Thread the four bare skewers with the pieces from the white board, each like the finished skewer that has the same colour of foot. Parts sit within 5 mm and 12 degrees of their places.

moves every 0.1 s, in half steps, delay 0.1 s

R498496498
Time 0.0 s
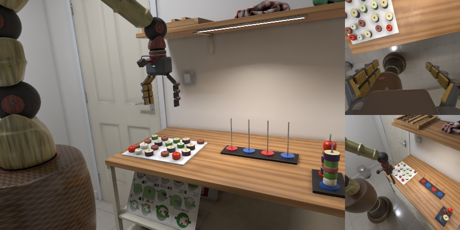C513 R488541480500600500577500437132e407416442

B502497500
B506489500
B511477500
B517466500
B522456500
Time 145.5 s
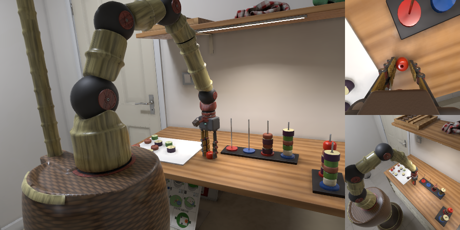C513 R536611522500600500564500424041e497455476

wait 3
R500496496500500500497
hold
R500498498
hold
hold
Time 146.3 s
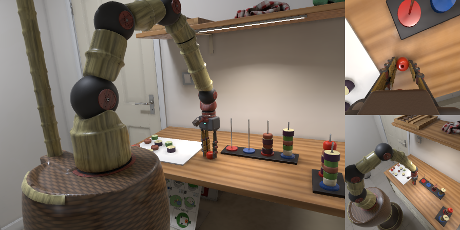C513 R536611522500600500564500424038e497455476

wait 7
R500496498502500500503
hold
hold
hold
hold
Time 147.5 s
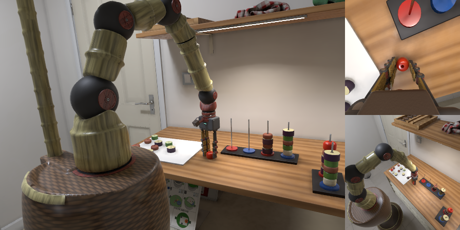C513 R536611523500600500564500424039e497455475

hold
hold
R500496496500500500496
hold
hold
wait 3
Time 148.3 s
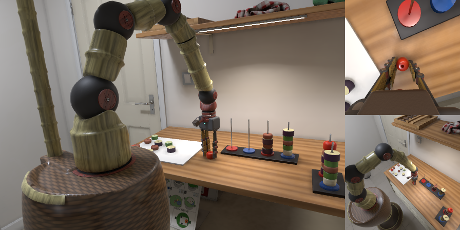C513 R536611522500600500564500424038e497455475

R500478498
R504458498
R520430497
R536416493
R556406495
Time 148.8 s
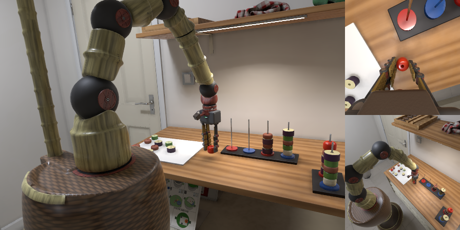C513 R539601522501600500565500424038e495450472

R568410494
R578414494
R580420494
R586424494
R590430492
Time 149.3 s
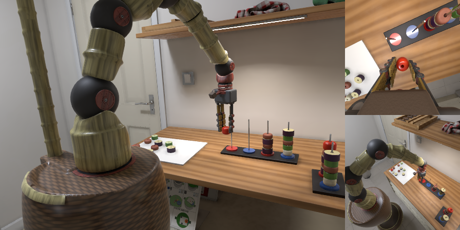C513 R558579521500600501565501424038e498443464

R594438492
R598450492
R604460493
R606468493
R598478494
